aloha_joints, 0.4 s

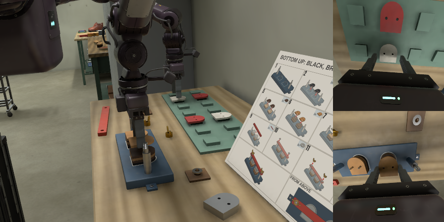R joints 101 26 -120 128 -64 -7 5, 307 -84 80, 0 0 -100, 7 -100 0, 53. L joints 98 59 -125 82 -63 8 -65, 494 417 48, 0 0 -100, 2 -100 0, 67. Torso joints 797. Base. Camera 275 -854 398, 13 94 -31, 99 -16 -7
[1.711, 1.032, -2.178, 1.434, -1.095, 0.133, -1.134, 0.61, 1.760, 0.448, -2.087, 2.241, -1.123, -0.129, 0.081, 0.48, 0.797, 0.000, 0.000, 0.000]

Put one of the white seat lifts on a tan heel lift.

[1.670, 1.015, -2.179, 1.406, -1.058, 0.133, -1.137, 0.24, 1.717, 0.434, -2.114, 2.207, -1.100, -0.169, 0.057, 0.58, 0.797, 0.000, 0.000, 0.000]
